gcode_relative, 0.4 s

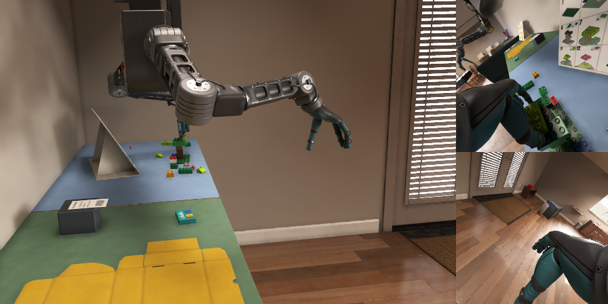R 506 -407 1020, 0 0 -100, 100 0 0, 96, tips 15 -12 123, 21 106 124, 4 106 125, -13 107 122. L 178 498 902, -1 -2 -100, 20 98 -2, 43, tips 14 -6 124, 18 -84 126, 6 -45 63, -10 -43 56. Base. Camera -127 -1647 1334, 24 94 -23, 97 -25 -3

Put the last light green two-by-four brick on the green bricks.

T2 G91 G1 X1.3 Y1.2 Z29.1 A0.1 B0.0 C2.1 S56.8
T2 M100 (thumb) 1.0 8.5 0.0
T2 M100 (index) -2.3 -9.2 0.1
T2 M100 (middle) 0.0 1.0 8.9
T2 M100 (ring) 0.1 2.2 7.1
